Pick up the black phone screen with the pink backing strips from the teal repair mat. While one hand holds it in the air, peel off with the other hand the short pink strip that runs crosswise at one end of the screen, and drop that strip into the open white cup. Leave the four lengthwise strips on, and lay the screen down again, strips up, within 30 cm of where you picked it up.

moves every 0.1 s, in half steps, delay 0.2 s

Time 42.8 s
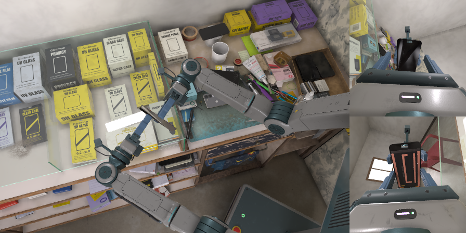C564 R486720354452511413473593526070e594724360 L472719349550492586526406476092e524714257

R613520526538478508500 L477500455
R607530523537480505500
R600538520539482503500 L496498489
R593546519541484500500
R586552519541486497500
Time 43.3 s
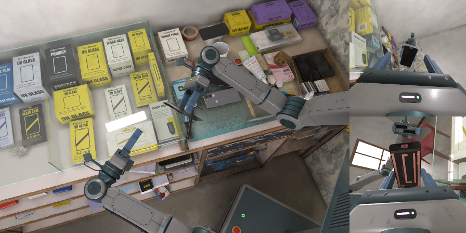C564 R507723360462527412465584541070e605728365 L467719339550492586526406476092e521713252

R577556519542488496500
R570562521541492495500
R565566525542494493500
R560568528542494493500
R556570530543496491500
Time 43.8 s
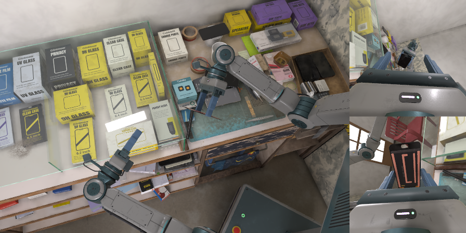C564 R523734364470552420461570560070e616731366 L467719339550492586526406476092e520713252

R550570531543496491500
R546572532543498489500
R543570535543500489500
R544570538541500487500
R542568540541500487500
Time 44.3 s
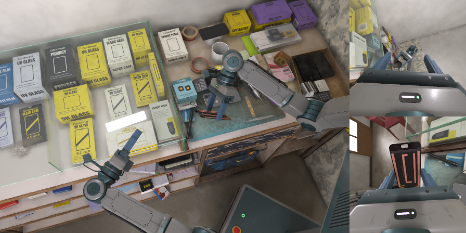C564 R535750371476577440463550579070e626734363 L467719339550492586526406476092e520713252

R541568541541500487500
R541566541541500487500
R541562544543500486500
R543558545541498485500
R543554545541498485500
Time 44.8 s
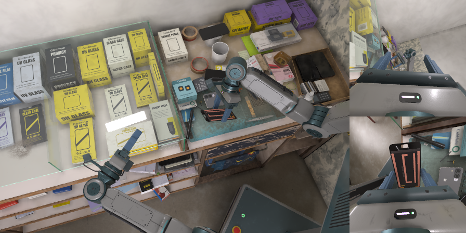C564 R543765380484592465467528590070e631737358 L467719339550492586526406476092e520713252

R543552545541496485500
R543548543541496482500
R538556536535496485500
R527572524526496487500
R517574514
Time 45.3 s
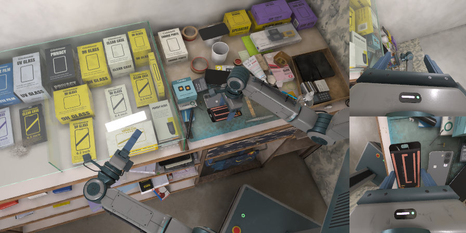C564 R552776389495600492467506594070e633739352 L467719339550492586526406476092e520713252

R508550506
hold
hold
hold
hold
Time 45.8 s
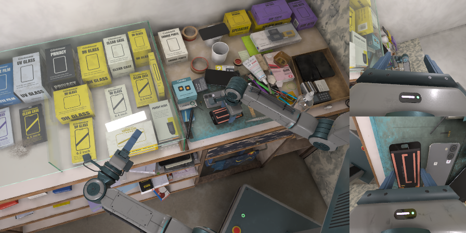C564 R554787392500600500466500594070e634739349 L467719339550492586526406476092e520713252

hold
R501512496
R501526496500502500500
R502532494
R503526497
R501516498
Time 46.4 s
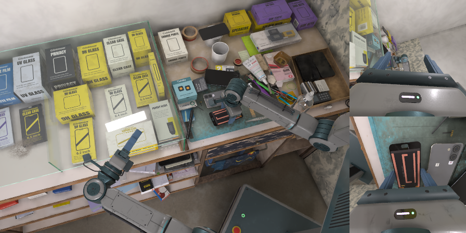C564 R554790391500600500466500594070e634739348 L467719339550492586526406476092e520713252

R501508498
hold
hold
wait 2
R501498498500500500514
R501496498
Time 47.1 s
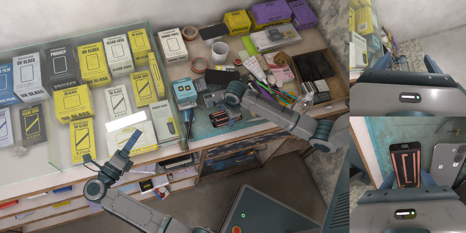C564 R554793391500600500466500594070e634739347 L467719339550492586526406476092e520713252

R501484498
R502466501
R502434501
R500404500
R501384498
R501382498
R501400498
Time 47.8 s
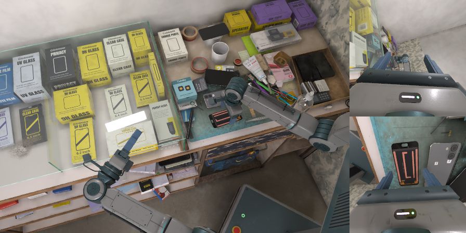C564 R554782391500600501466499594084e634739349 L467719339550492586526406476092e520713252

R501426498
R501456498
hold
hold
hold
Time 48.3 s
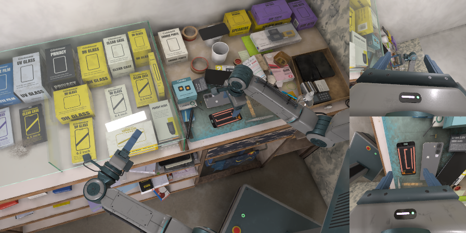C564 R554766391500600501466499594084e632738352 L467719339550492586526406476092e520713252

hold
hold
hold
hold
hold
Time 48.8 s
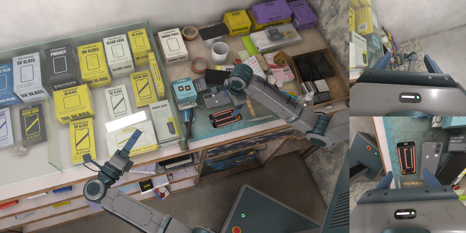C564 R554765391500600500466500594084e631738352 L467719339550492586526406476092e520713252

hold
hold
hold
hold
hold
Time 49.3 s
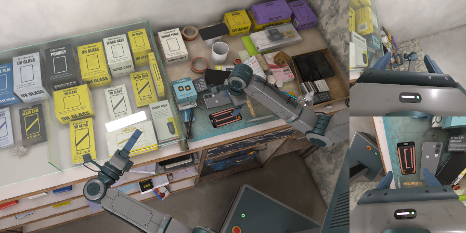C564 R554765391500600500466500594084e631738352 L467719339550492586526406476092e520713252

done
